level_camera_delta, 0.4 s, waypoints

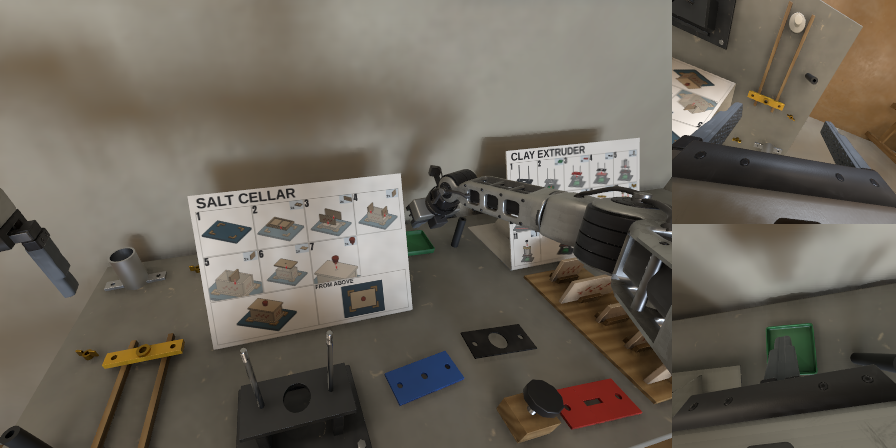R 219 458 639, -16 83 53, 96 0 30, 0. L -370 255 208, 0 100 0, -92 0 -40, 110. Base. Head -24 36. Camera 533, 0 58 81, 100 0 0

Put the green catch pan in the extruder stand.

R501523502502508501500 L500500500 B500500500
